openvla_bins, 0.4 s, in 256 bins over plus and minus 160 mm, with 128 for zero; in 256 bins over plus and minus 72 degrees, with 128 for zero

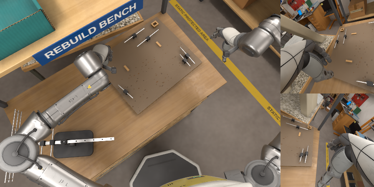R 349 -203 929, 0 30 95, -23 -93 29, 104, tips 9 -10 133, 25 112 135, 7 113 135, -11 113 131. L -149 -140 946, 1 31 95, -13 94 -31, 25, tips 15 -30 134, 26 -71 136, 7 -71 136, -11 -44 71. Base. Camera 1098, 0 -30 -95

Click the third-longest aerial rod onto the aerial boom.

128 128 128 128 128 128 255 128 128 128 128 128 128 128 128 128 128 128 128 165 76 140 128 119 102 61 128 128 128 128 128 128 128 128 128 128 128 128 128 128 128
